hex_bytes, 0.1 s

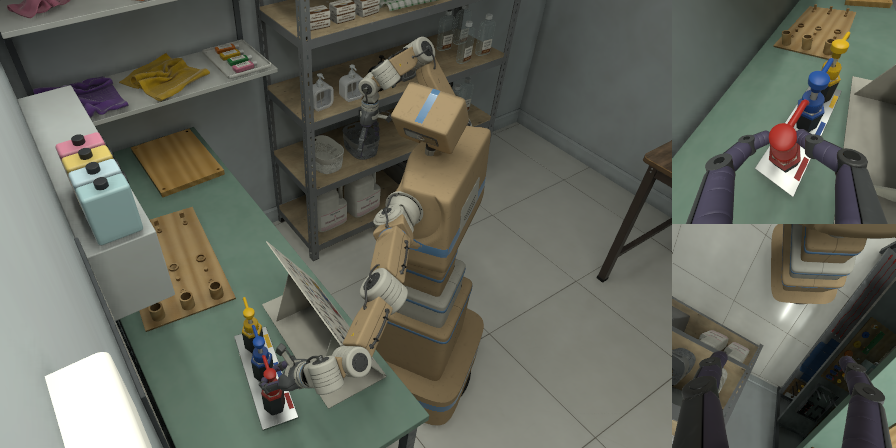R 112 1163 1687, 0 100 0, -46 0 -89, 126, tips 0 -74 146, 0 74 147. L -170 1235 776, -60 67 43, 59 1 81, 24, tips 0 20 145, 0 -21 145. Base. Camera 1400, 0 68 73, 100 1 0

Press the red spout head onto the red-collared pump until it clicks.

7FD80A8008008008000008008008008008008008107F77EA800800800ECF800800800800800800800800800
